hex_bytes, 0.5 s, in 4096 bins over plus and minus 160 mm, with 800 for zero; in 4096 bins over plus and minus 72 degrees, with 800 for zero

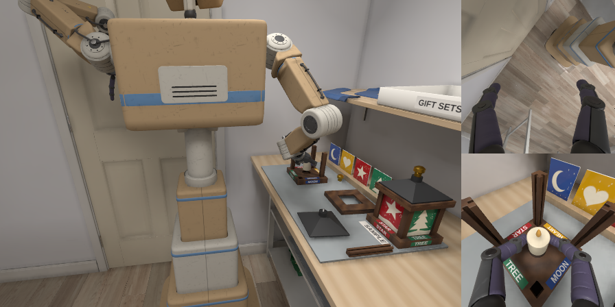R 366 454 1035, 52 57 64, 78 1 -63, 32, tips 0 -24 146, 0 24 146. L -485 134 1032, 0 100 -1, 78 -1 -62, 126, tips 0 75 146, 0 -74 147. Base. Camera 543, 0 36 93, 100 1 0

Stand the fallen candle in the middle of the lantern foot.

7AB7F783F8097F8800DDF8008008008008008008027FB801800800800000800800800800800800800800800
